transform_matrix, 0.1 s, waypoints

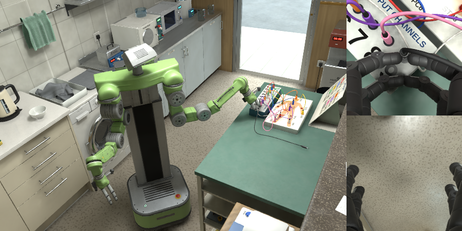R 396 -342 751, -2 3 -100, 87 48 0, 126, tips 18 -74 147, 18 74 147, -18 74 147, -18 -74 147. L 103 765 871, 4 51 -86, 100 -7 0, 6, tips 18 11 130, 18 -11 131, -18 -6 130, -18 6 130. Base. Camera 1691 -176 2111, -80 17 -57, 27 96 -9
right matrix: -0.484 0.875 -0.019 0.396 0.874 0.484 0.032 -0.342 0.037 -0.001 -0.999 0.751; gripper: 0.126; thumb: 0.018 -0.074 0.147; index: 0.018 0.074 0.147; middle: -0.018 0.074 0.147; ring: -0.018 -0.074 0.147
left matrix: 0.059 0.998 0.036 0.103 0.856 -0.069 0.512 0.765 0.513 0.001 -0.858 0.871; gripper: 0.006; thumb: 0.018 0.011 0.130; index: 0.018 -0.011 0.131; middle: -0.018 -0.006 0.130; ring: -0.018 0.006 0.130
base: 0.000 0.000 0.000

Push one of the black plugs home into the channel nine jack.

right matrix: -0.496 0.868 -0.020 0.397 0.868 0.496 0.031 -0.343 0.037 -0.002 -0.999 0.751
left matrix: 0.059 0.998 0.036 0.104 0.857 -0.069 0.511 0.765 0.512 0.001 -0.859 0.871; gripper: 0.000; thumb: 0.018 0.009 0.129; index: 0.018 -0.007 0.129; middle: -0.018 -0.004 0.129; ring: -0.018 0.004 0.129
